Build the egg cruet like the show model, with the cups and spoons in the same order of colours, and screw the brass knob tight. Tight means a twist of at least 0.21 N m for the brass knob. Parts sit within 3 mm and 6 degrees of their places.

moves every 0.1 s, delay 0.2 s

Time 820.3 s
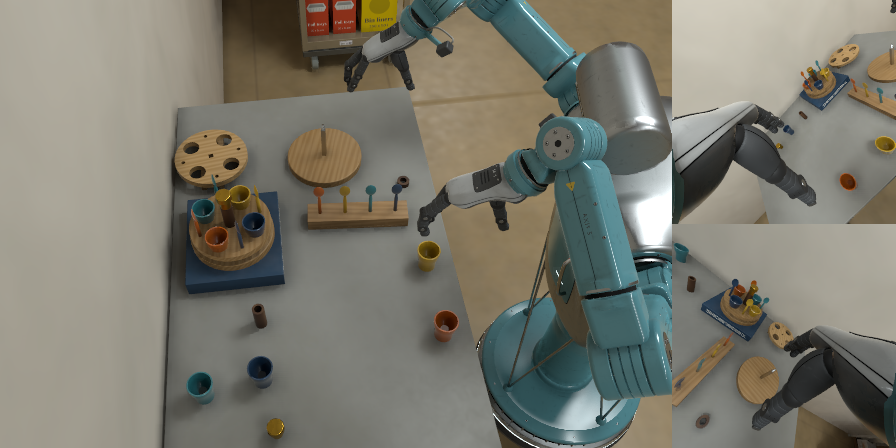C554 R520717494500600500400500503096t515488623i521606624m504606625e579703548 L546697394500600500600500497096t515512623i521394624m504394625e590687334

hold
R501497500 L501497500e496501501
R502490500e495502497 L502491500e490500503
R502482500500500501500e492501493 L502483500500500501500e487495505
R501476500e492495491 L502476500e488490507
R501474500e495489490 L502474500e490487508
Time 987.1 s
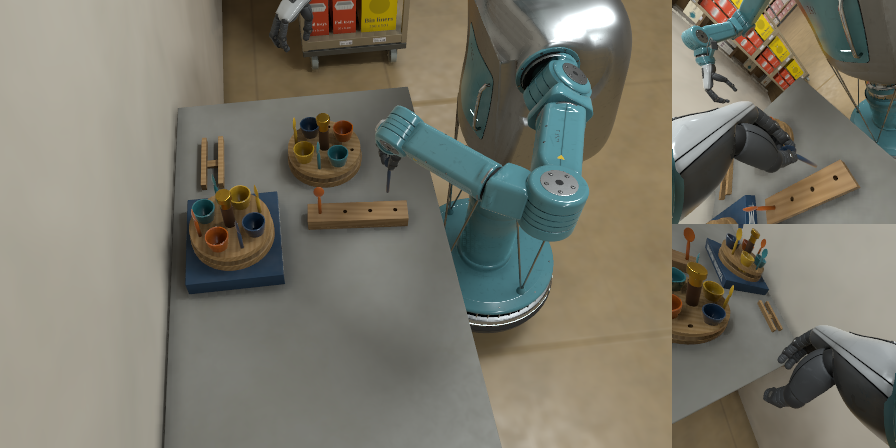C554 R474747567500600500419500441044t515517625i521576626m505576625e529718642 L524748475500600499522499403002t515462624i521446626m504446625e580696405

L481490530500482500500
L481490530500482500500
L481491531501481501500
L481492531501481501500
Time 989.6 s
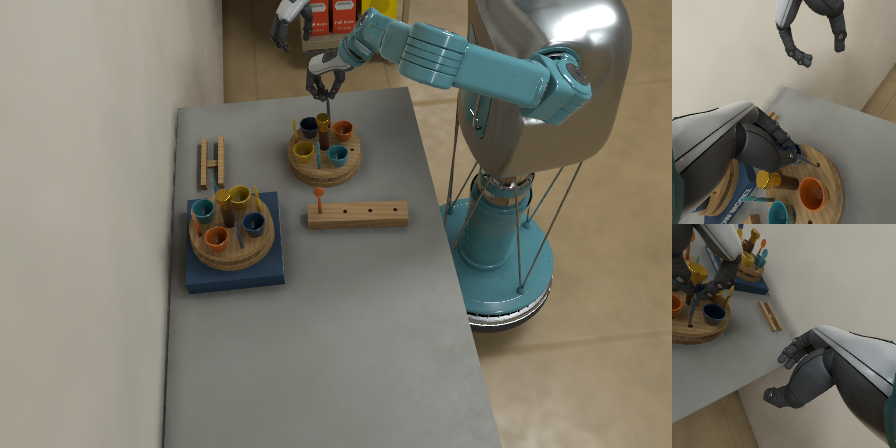C554 R474747567500600500419500441044t515517625i521576626m505576625e529717642 L493752527500600500599500483002t515462624i521446626m504446625e537672459

L500507500
L500506500
hold
hold
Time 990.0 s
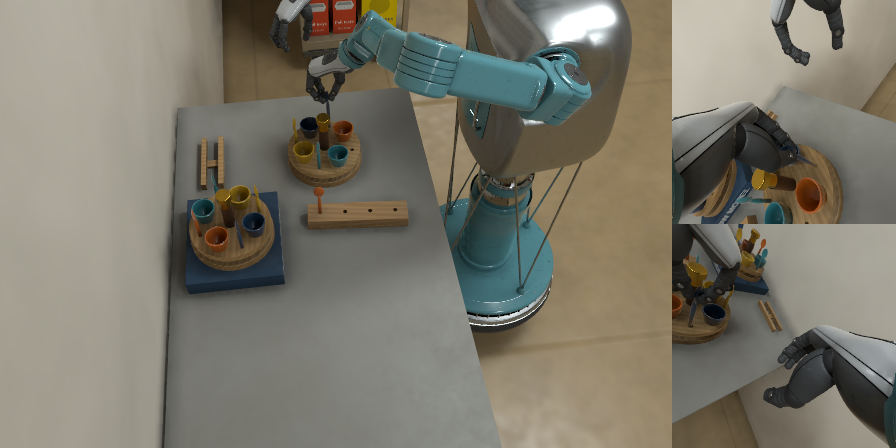C554 R474747567500600500419500441044t515517625i521576626m505576625e529717642 L492754527500600500599500483002t515462624i521446626m504446625e535675458

hold
L500504500500499500500
L500507499501498500500
L500509499501497500500
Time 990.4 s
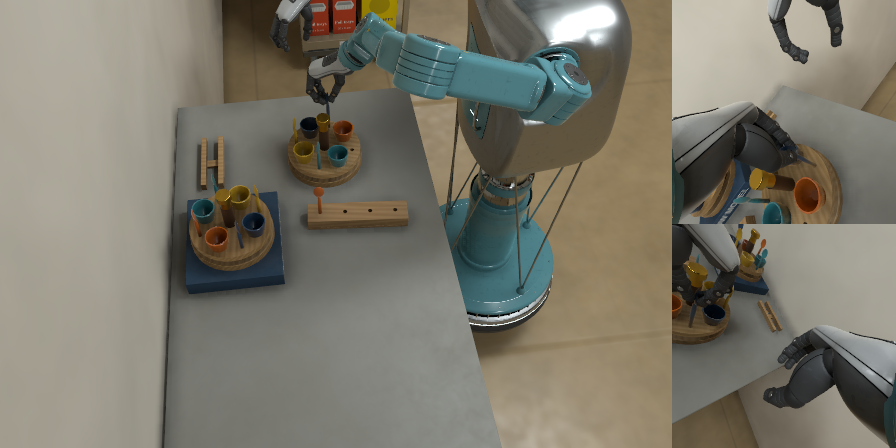C554 R474747567500600500419500441044t515517625i521576626m505576625e529717642 L493755527500600500599500484002t515462624i521446626m504446625e535676458

L500509498501497500500
L500509499500497500500
L500508499
L500505500501499500500
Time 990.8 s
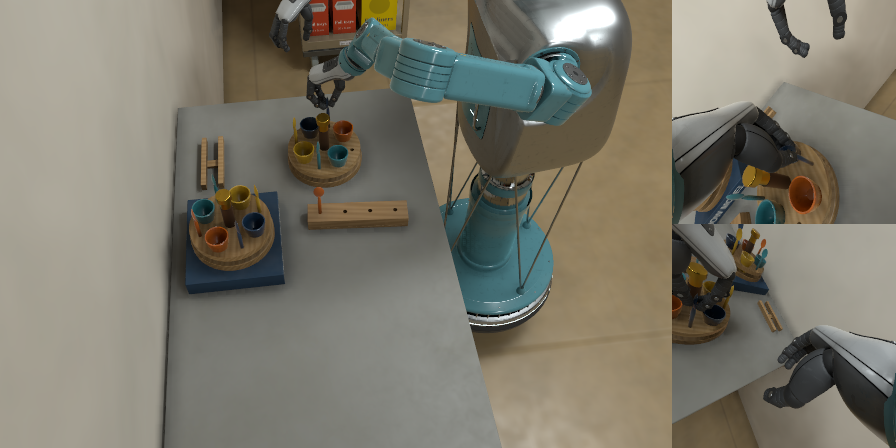C554 R474747567500600500419500441044t515517625i521576626m505576625e529717642 L493759526500600501599500488002t515462624i521446626m504446625e534678459

hold
hold
Lt500493498i500505498m500502500
Lt500498499i500502499m500501500
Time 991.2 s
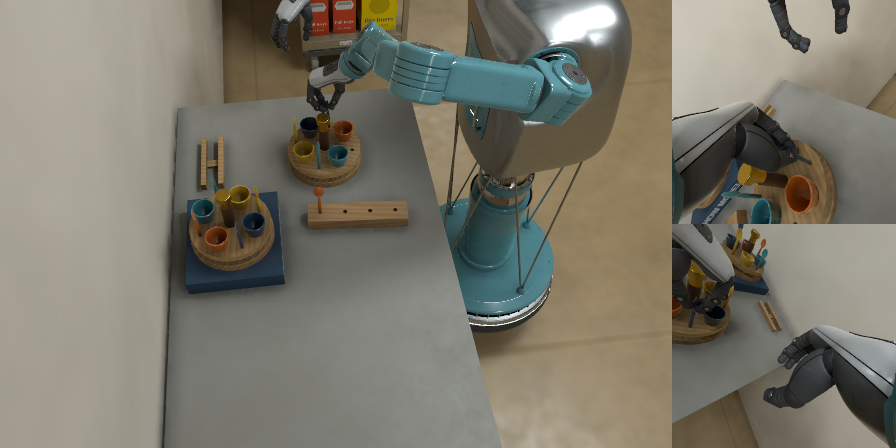C554 R474747567500600500419500441044t515517625i521576626m505576625e529717642 L492760526500600502599500489002t515462624i521446626m504446625e534679459

Lt500501500i500499500m500499500
Lt500501500i500498500
Lt500501500i500498500m500498500
Lt500502500i500498500m500497500
Lt500505500i500494500m500495500
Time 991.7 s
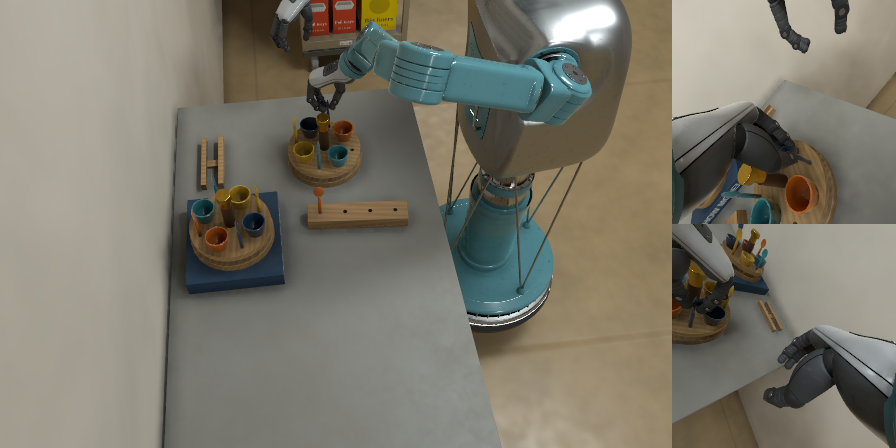C554 R474747567500600500419500441044t515517625i521576626m505576625e529717642 L493760526500600502599500489005t515464624i521444626m504444625e534679459

Lt500503500i500495500
hold
Li500499500
L500498500
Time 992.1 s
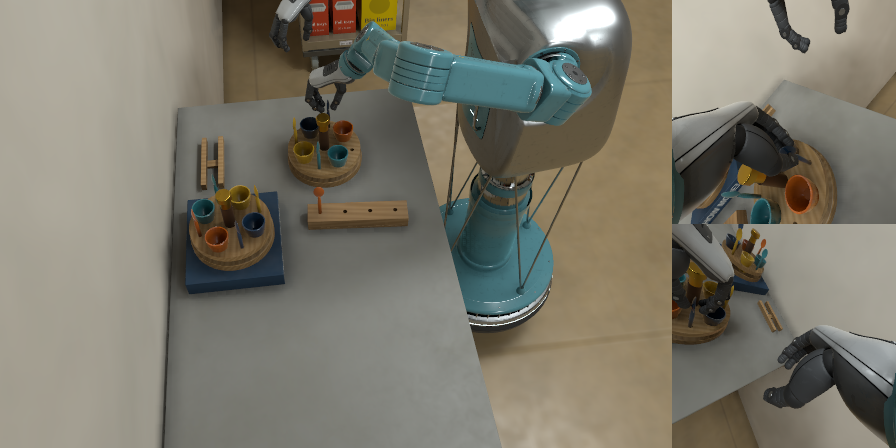C554 R474747567500600500419500441044t515517625i521576626m505576625e529717642 L493760526500600502599500489013t514468624i521439626m504440625e534679459

L500491500
L500482499500501500500
L500475496500506500500e511484490
L500472492499512500500
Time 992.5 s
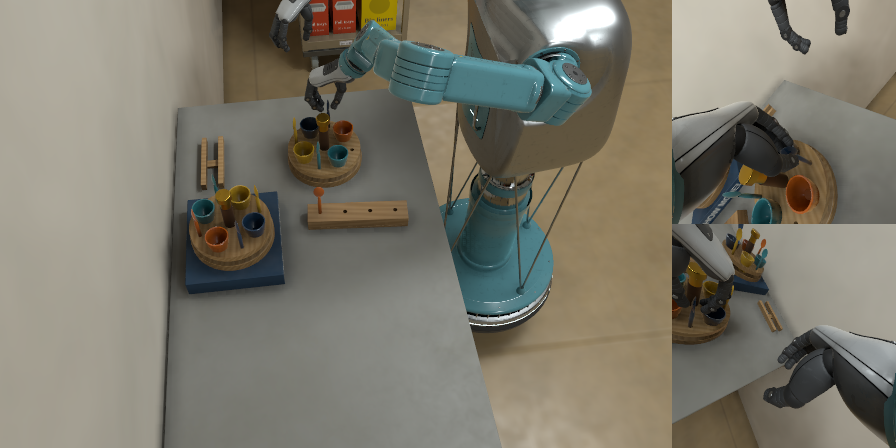C554 R474747567500600500419500441044t515517625i521576626m505576625e529717642 L492758526500600502599500489014t515468624i521438626m504439625e535677458

L499476484499516500500
L498482476500518500500
L498489471500519500500
L498493470500519500500
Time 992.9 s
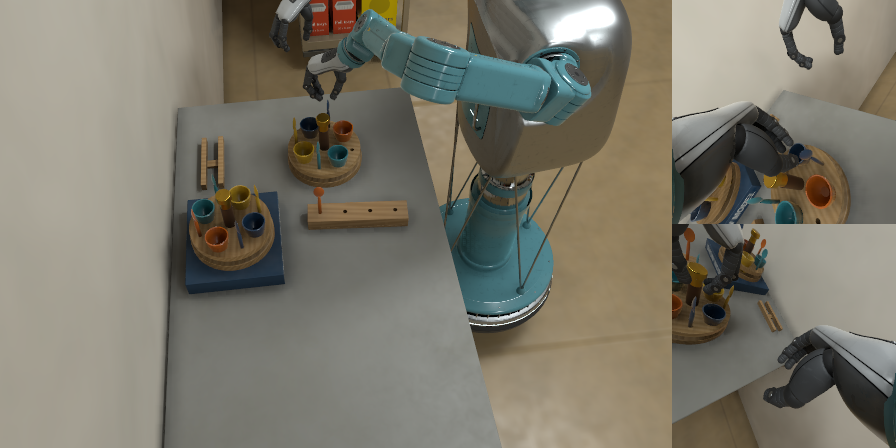C554 R474747567500600500419500441044t515517625i521576626m505576625e529717642 L492747522500600501596500471014t515468624i521438626m504439625e541673447

L498496470500519500500e517508468
L497498469500519500500e516510471
L497499468499519500500
L498501468499519500500
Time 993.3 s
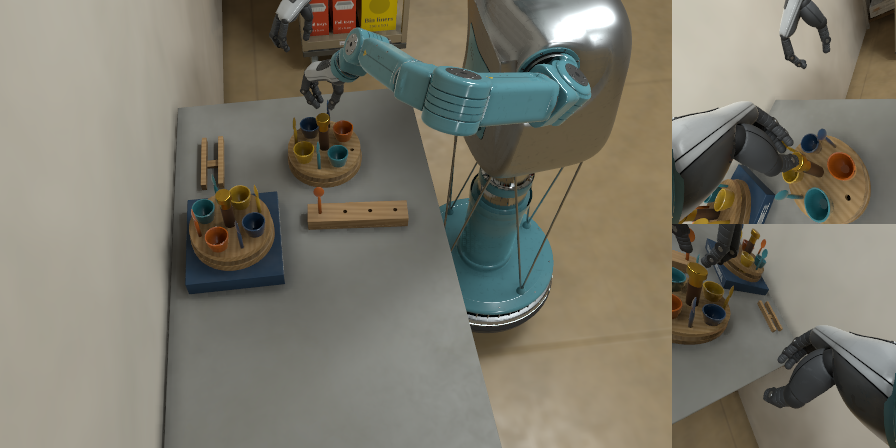C554 R474747567500600500419500441044t515517625i521576626m505576625e529717642 L491745509500600501584501446014t515468624i521438626m504439625e548676433

L498503469500519500500
L498503469500519500500
L498503469499519500500
L498503469499520500500
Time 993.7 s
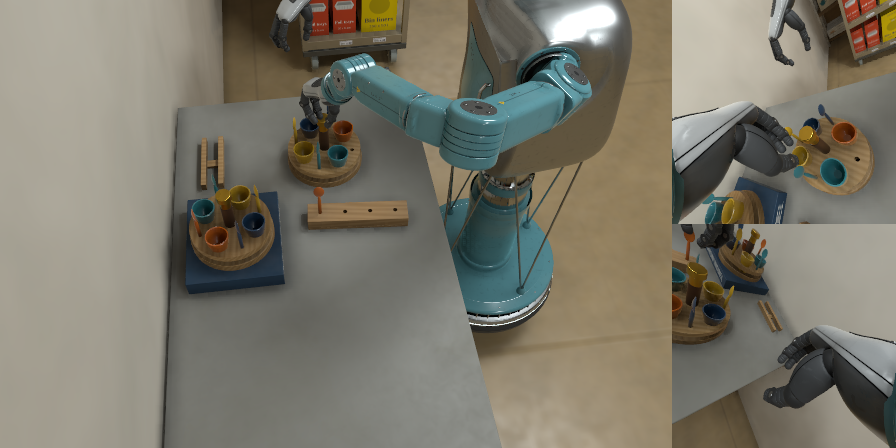C554 R474747567500600500419500441044t515517625i521576626m505576625e529717642 L490745496500600501567501426014t515468624i521438626m504439625e553686422

L498504469499520500500
L497505469500519500500
L497505469500519500500e500512497
L498506469499519500500
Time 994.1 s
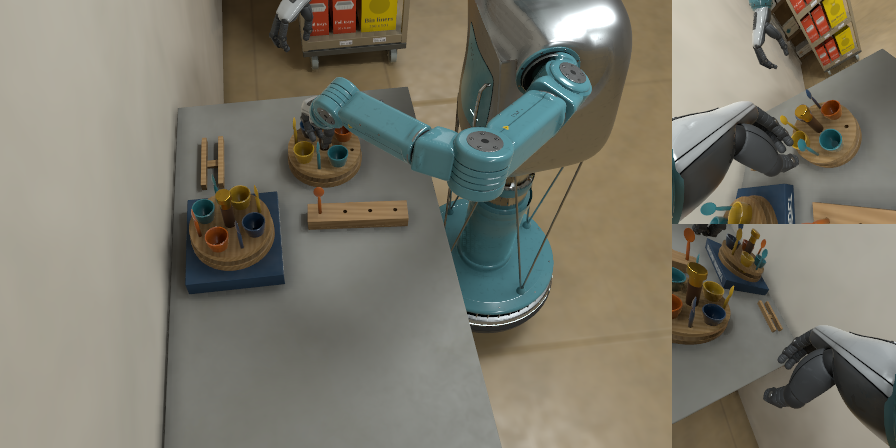C554 R474747567500600500419500441044t515517625i521576626m505576625e529717642 L489746483501600500544500410014t515468624i521438626m504439625e555694418

L498508470499519501500
L498510472499518501500
L498512478499516500500
L499512486499513500500
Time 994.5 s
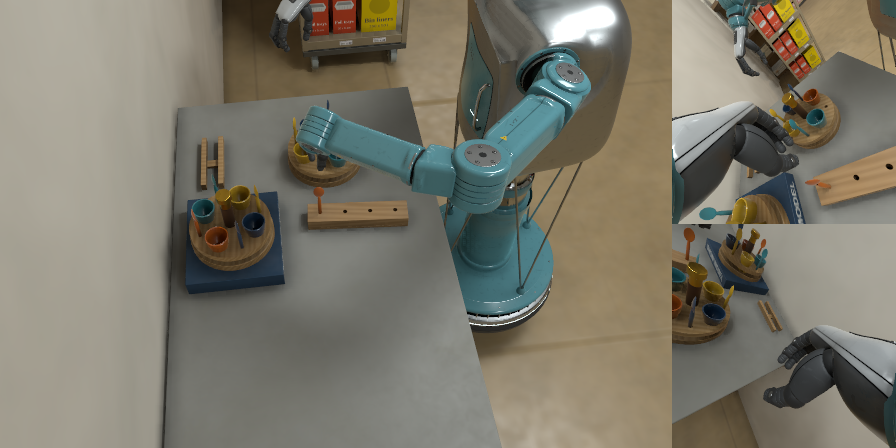C554 R474747567500600500419500441044t515517625i521576626m505576625e529717642 L488749470500600501518501402014t515468624i521438626m504439625e554699418

L499508493500508500500
hold
hold
L500500500
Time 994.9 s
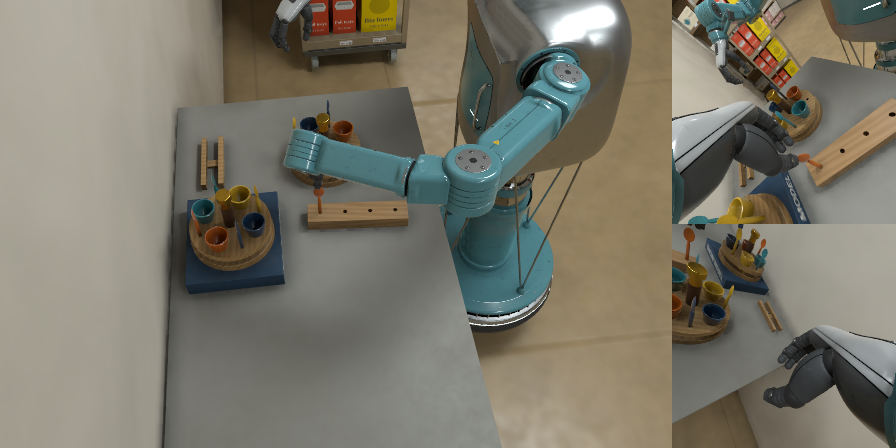C554 R474747567500600500419500441044t515517625i521576626m505576625e529717642 L488753465500600501503501400014t515468624i521438626m504439625e552702419

hold
hold
hold
L500500499
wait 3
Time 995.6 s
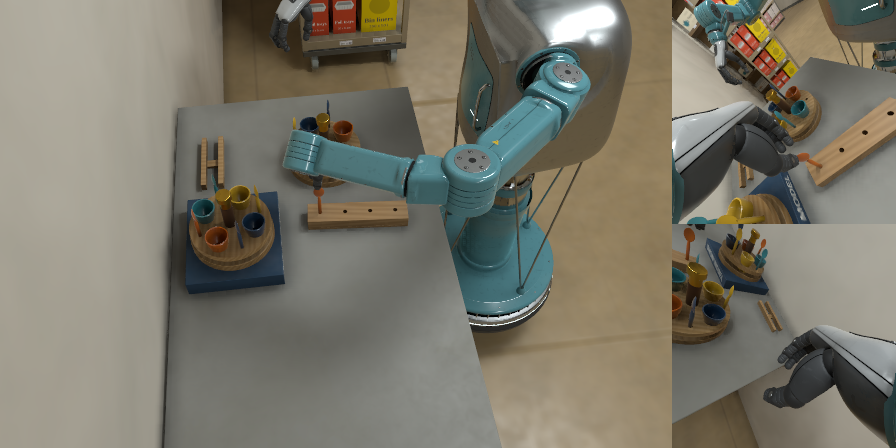C554 R474747567500600500419500441044t515517625i521576626m505576625e529717642 L488753464500600500503500400014t515468624i521438626m504439625e552702419

L500506501500501500500t500503500i500497500m500496500
L501512501500503500500
L501518501499503500500i500498500
L501519500499502500500e499505501
